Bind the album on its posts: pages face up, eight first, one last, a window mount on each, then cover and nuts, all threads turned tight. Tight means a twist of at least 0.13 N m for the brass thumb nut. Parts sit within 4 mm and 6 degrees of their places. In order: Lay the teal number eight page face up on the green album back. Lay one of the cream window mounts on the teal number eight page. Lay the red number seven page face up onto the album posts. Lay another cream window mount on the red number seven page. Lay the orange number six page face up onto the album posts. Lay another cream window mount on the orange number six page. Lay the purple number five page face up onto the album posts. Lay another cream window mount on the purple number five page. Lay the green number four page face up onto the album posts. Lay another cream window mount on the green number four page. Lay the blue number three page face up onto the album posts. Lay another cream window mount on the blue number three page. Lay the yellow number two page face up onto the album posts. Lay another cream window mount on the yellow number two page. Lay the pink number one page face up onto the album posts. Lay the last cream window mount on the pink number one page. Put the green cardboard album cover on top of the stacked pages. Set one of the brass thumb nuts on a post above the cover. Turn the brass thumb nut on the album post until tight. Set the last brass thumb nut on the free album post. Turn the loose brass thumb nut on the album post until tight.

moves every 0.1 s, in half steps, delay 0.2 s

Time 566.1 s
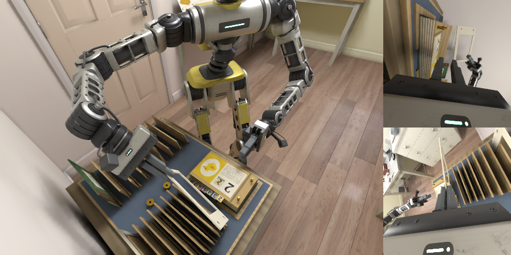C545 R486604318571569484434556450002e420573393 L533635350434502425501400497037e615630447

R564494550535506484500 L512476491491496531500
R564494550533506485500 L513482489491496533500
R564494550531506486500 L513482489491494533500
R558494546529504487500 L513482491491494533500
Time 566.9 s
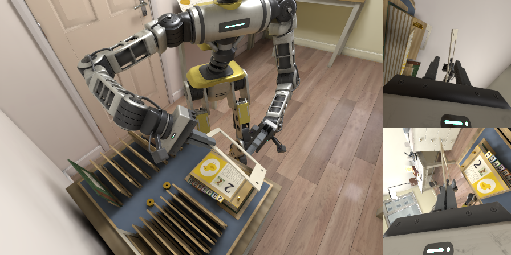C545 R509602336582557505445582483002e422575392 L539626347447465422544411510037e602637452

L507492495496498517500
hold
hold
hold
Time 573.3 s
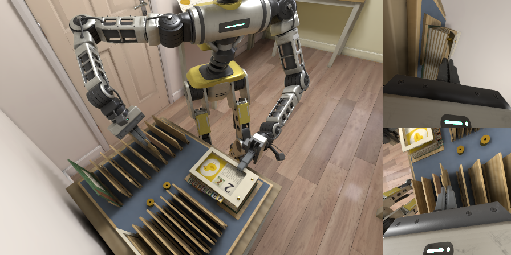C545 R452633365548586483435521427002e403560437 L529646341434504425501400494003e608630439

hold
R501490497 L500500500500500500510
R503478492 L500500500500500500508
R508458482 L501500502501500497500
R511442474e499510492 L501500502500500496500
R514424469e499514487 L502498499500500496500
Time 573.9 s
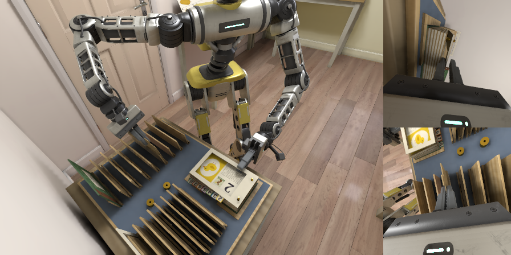C545 R453630364547586483435521427002e403560437 L529645341434504425501400494010e608630439

R514412465
R516408464
R517410461 L499500503
R520414462501500497500 L502500510
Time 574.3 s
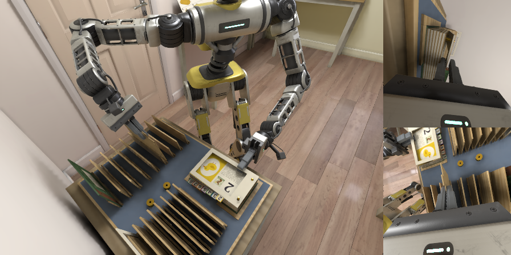C545 R455613357547586483435521427002e403562432 L529645341434506425499400493011e609630439

R523422465503500497500 L505498518
R532444471506502493500 L508494531
R542468475511502489500 L509486541
R553494482517504483500 L512464536
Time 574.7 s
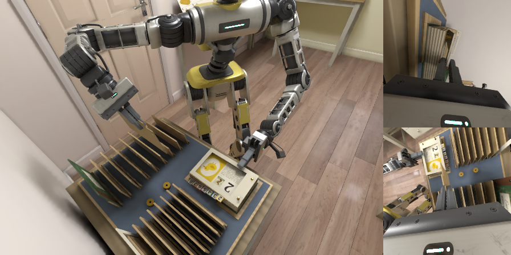C545 R460595349549586484436524427002e405565421 L530645344434506425499400494011e611631442

R563512486521504477500 L510444526497502503526
R567524489525504475500 L503444518490504508500
R567528489525504475500 L496454512484504515500
R567528489525506475500 L487464511477506519500
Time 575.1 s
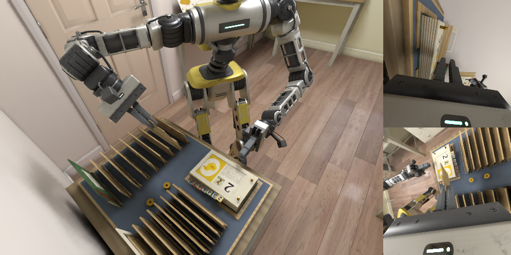C545 R472594345560580495438542433002e409567410 L532636351433504426500400495026e616630447

R568526489525506475500e517510466 L483470513474506523500
R568524489525506475500e522514464 L483474513474506523500
R566522487522504474500e522520464 L483474513474508523500e466512500
R565526490524504474500 L485474512474508523500e467510493
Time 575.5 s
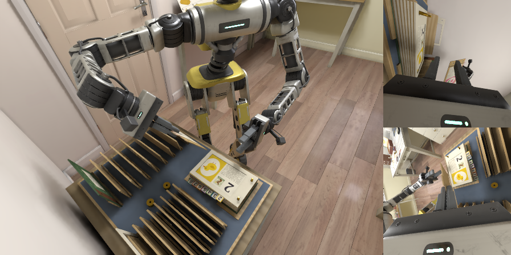C545 R487600343574567506446565446002e414570402 L529628354431482430515402511037e609634451

R564524488523506476500 L487476511474506523500e467508491
R558520488522504479500 L489482511481504518500e471506492
R550518489519504482500 L492488507487504511500e481504495
R534512493512504487500 L497494503
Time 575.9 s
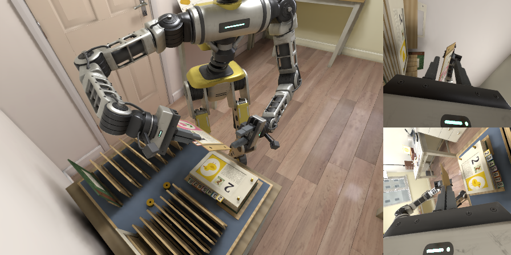C545 R501605340585551514458582461002e419576394 L526623356433458439531409528037e602636449

R520506497508502493500
R508502499503500497500
hold
hold
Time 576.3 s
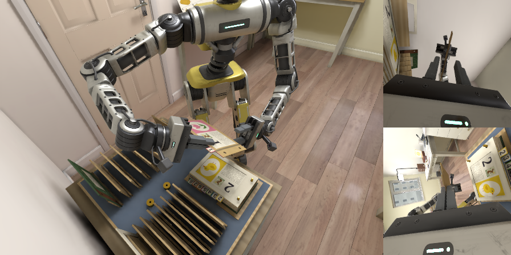C545 R508608339589542517465588469002e422579392 L526622357434453441535412531037e601636449

hold
hold
L494496496
L488490490
L480482482501500502500
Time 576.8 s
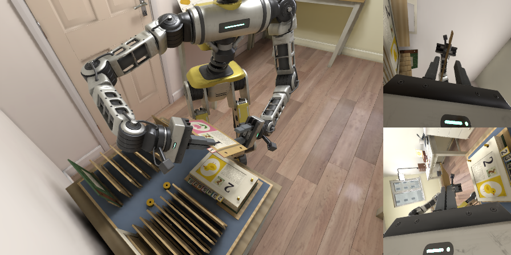C545 R508608339589542517465588469002e422579392 L525622357434454441535411531037e601636449

L474478478
L478480481
L486488486
L493496494
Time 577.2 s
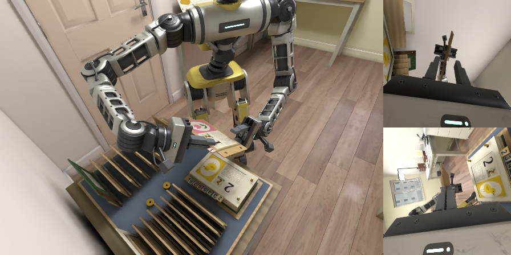C545 R508608339589542517465588469002e422579392 L521618353434453441535412531037e597635444

hold
hold
L500500500500500500464
hold
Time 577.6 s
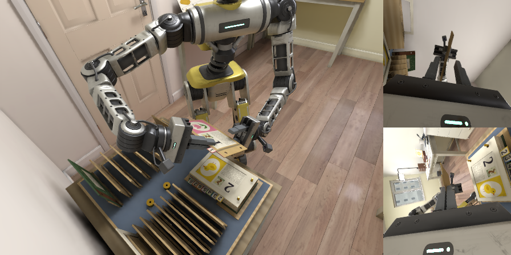C545 R508608339589542517465588469002e422579392 L520617352434453441535412531037e596635444

hold
hold
R500500500500500500522
hold
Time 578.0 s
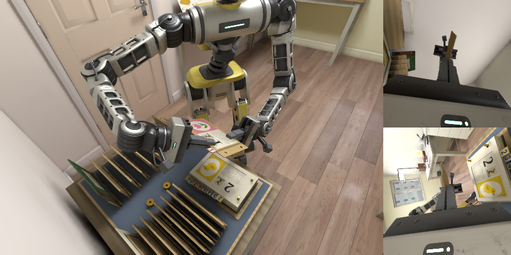C545 R508608339589542517465588469002e422579392 L520617352434453441535412531002e596635444

hold
hold
R497500499
R486494497
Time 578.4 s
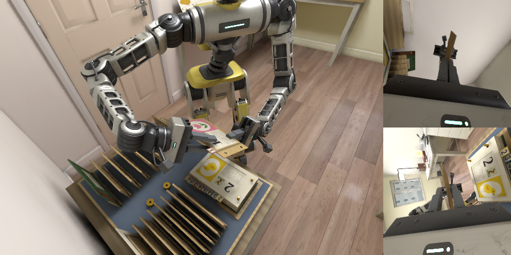C545 R508608339589542517465588469024e422579392 L520617352434453441535412531002e596635444

R472486494
R451476489498500501500 L503506497501500497500
R434474485494500502500 L506514493504498494500
R430478475487502505500 L508526488511496489500
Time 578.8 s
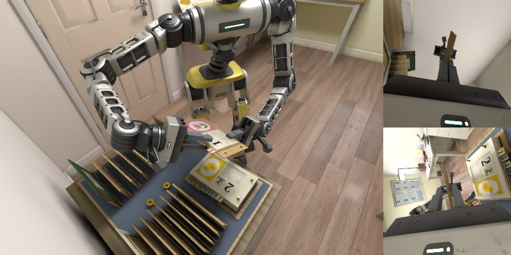C545 R502605338589542517465588469024e421578393 L520617352434454441535411530002e597635443

R438486466480502510500 L511536483516494485500
R441494458473504515500 L517548476519494482500
R444500455468504517500 L520558473522492479500
R446500454466504517500 L520562473523492476500
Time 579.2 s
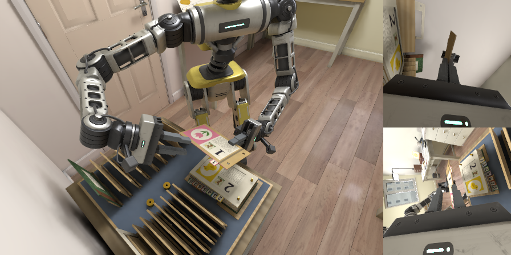C545 R488602331586550508458580458024e419575395 L522625348432467434524405522002e600634443

R446498454468504517500 L520560475523492476500
R446498454467504515500 L519552476522492479500
R446498454467504515500 L516544481519494482500
R446500454468504517500 L512530487512496487500
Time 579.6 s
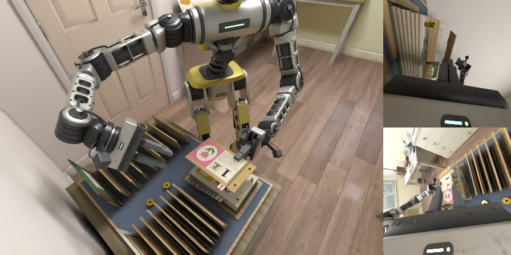C545 R476601321580560492448562441024e418573396 L527638342433491427507400506002e605632441

R445504452468504517500 L506520493508498493500
R441520452468504517500 L503510497
R435538452469504514500
R432556451473504513500
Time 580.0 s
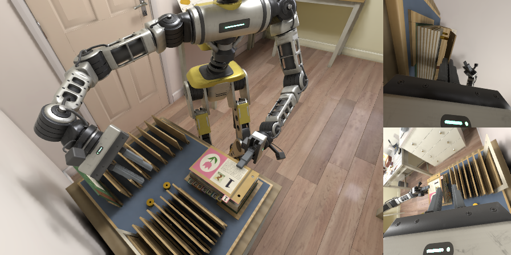C545 R462604309571565473439536429024e418573396 L529643340434500425500400500002e606631440

R431566449473504513500
R436570450475504514500
R444564455478504510500
R466550466484502508500
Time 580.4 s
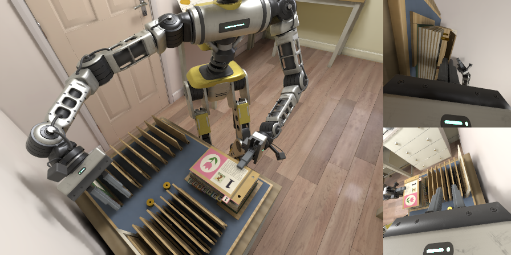C545 R449616300565565460436518426024e420577394 L529643341434500425500400500002e606631440

R484532476491502505500
R498514488
hold
R500500500
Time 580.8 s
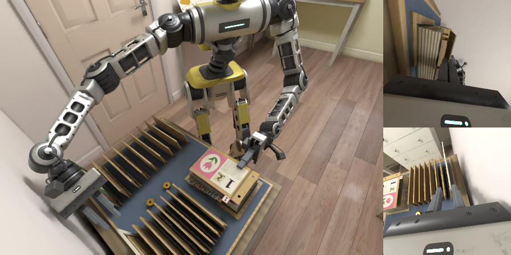C545 R444624294562564454434510425024e424581390 L529643340434500425501400500002e606631440

hold
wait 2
R503504497 L500502500502500499500
R508508493 L500504500
R517516487 L499508498504500500500
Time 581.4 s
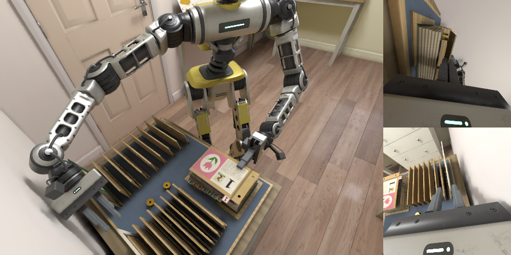C545 R444624294562564454434510426024e425581390 L528643341434500425500400499002e607631439

R523522482 L500512500509500501500
R525526482498500501500 L500508500507500502500
R521524483 L500506500504500500500
R515518490
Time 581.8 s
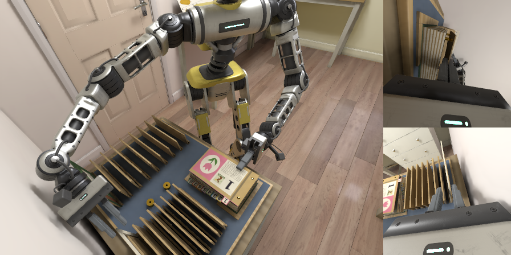C545 R449629291562564454434510425024e429583386 L528645341434503425501400495002e607630439

R510510494500500500476
R506504500
R506500504
R507500508
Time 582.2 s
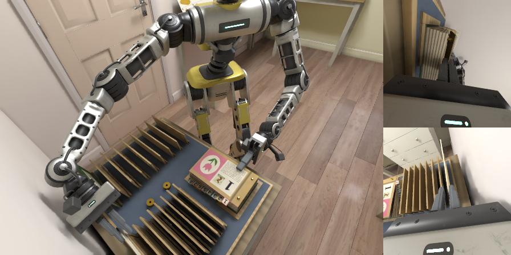C545 R451631290562564454434510425002e431584385 L528645340434504425501400494002e607630439

R507500508
R504500505
hold
hold
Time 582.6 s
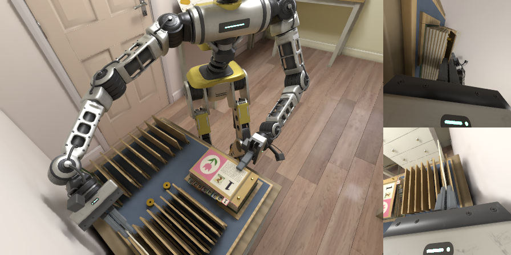C545 R453631291562564454434510425002e429584387 L528645341434504425501400494002e607630439

R499490498e498488501 L500500500501500502510
R497476497 L500500500500500500509
R496450495499500503500 L500498500501500497500
R496432495497500503500 L500498500500500494500
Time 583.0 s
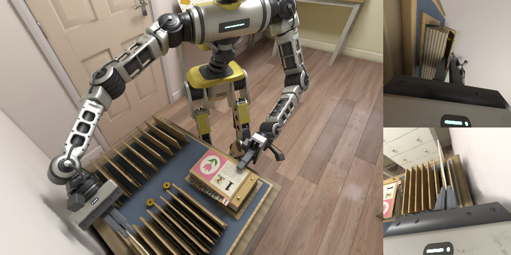C545 R452629290562564454434510425002e428582387 L528645340434504425501400494011e607630439

R499418496
R503416501502500499500
R518432514509502496500
R535454529516502492500 L501500502
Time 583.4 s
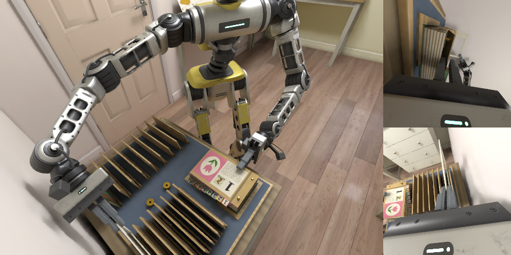C545 R452610290561565454434509426002e426576387 L528644340434505425498400494011e608629438

R553476542524504489500 L502500510
R564490550528504485500 L506498521
R569496557532504483500 L511492534
R570498559532504483500 L517482543
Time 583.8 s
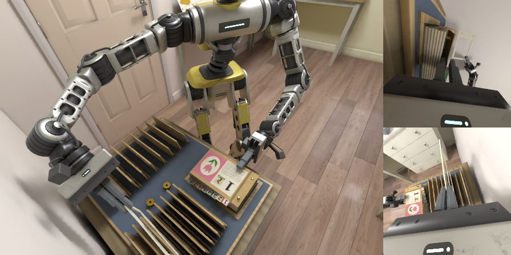C545 R464606300565566464433528431002e422573391 L529644344434505425498400494011e609630440

R570496559532506483500 L518460536501500502500
R572496558532506483500 L517444521500500504526
R569496557532504483500 L516446507494498513500
R572496558534504483500 L514460497490496523500
